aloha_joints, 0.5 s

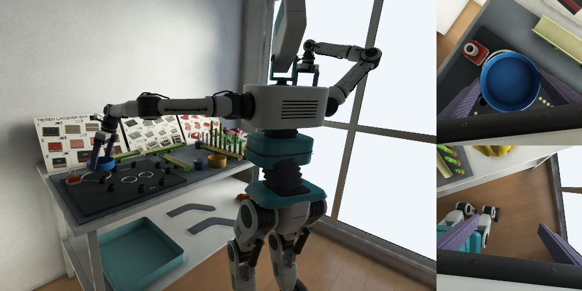R joints 6 133 26 107 -38 102 -149, 300 -322 1225, 0 0 -100, 0 -100 0, 128. L joints 81 90 -91 66 -100 67 47, 358 776 892, 12 31 -94, 93 -37 0, 117. Torso joints 363. Base. Camera -771 600 1285, 90 -34 -28, -34 -94 3
[1.412, 1.579, -1.596, 1.145, -1.746, 1.165, 0.827, 0.91, 0.108, 2.322, 0.462, 1.866, -0.663, 1.775, -2.599, 1.00, 0.363, 0.000, 0.000, 0.000]

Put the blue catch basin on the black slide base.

[1.348, 1.517, -1.632, 0.988, -1.670, 1.069, 0.764, 0.88, 0.108, 2.322, 0.462, 1.866, -0.663, 1.776, -2.599, 1.00, 0.363, 0.000, 0.000, 0.000]
